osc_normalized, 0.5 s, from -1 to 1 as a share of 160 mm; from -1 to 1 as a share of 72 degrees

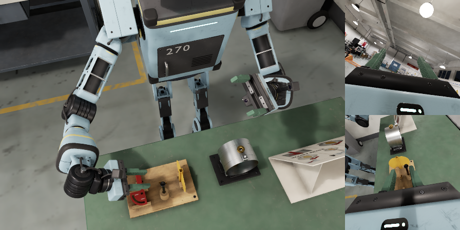R 538 -286 210, -1 83 -56, 100 1 -1, 36. L 498 13 492, 30 -73 61, -94 -13 31, 86. Base. Camera 882 -265 1097, -53 12 -84, 26 97 -2

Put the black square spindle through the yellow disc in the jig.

[0.035, 0.106, -0.152, -0.004, -0.002, -0.004, 0.35, 0.110, -0.404, -0.495, -0.035, 0.141, 0.131, -0.50, 0.000, 0.000, 0.000]
